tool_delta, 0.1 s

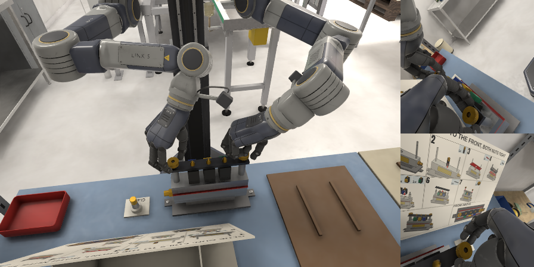R -85 449 380, 1 100 -1, -68 0 -73, 30, tips 15 24 124, 24 69 126, 6 69 126, -10 40 66, -22 39 59. L 87 451 399, -1 100 0, 97 1 -25, 29, tips 15 -25 125, 24 -69 125, 7 -69 125, -10 -40 66, -22 -39 60. Base. Camera 1483, -3 69 72, 100 4 0

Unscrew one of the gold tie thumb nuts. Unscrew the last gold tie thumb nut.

R499499501499498537490t500505500i500495500m500495500r500500500l500500500 L500499499499500537490t500494500i500504500m500505500l500500500 B500500500
